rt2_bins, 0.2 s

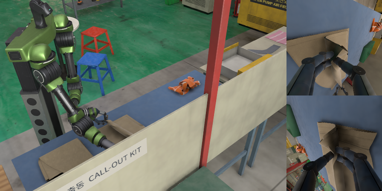R 650 -355 62, 38 58 -72, -50 -53 -69, 0, tips 0 -7 146, 12 10 146, -12 10 146. L 346 -113 96, 65 24 -72, 63 35 69, 0, tips 0 3 143, 12 -9 145, -12 -10 146. Base. Camera 658 -1545 1367, -2 80 -60, 100 0 -4

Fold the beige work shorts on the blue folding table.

0 126 127 123 132 124 130 255 128 128 128 128 128 128 128 128 128 124 125 115 131 124 124 255 128 128 128 128 128 128 128 128 128 128 128 128
